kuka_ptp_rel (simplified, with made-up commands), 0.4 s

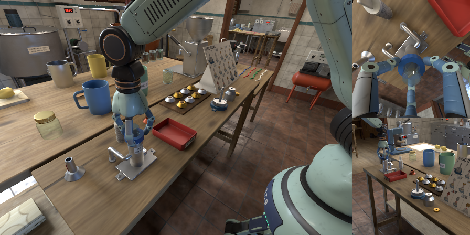R joints -4 26 95 0 52 -170, 509 33 131, 0 0 -100, -99 12 0, 52, tips 0 -34 146, 31 18 146, -27 16 146. Torso joints 288. Base. Camera 287 354 457, 23 -79 -56, -95 -32 6

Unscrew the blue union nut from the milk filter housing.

PTP_REL {A1 -0.10, A2 0.18, A3 -0.22, A4 -0.39, A5 0.18, A6 24.45}
GRIP(62.7)
SET_thumb({thumb_x 0.0, thumb_y -16.4, thumb_z 3.6})
SET_index({index_x 18.9, index_y 10.3, index_z 5.6})
SET_middle({middle_x -20.9, middle_y 9.5, middle_z 6.5})
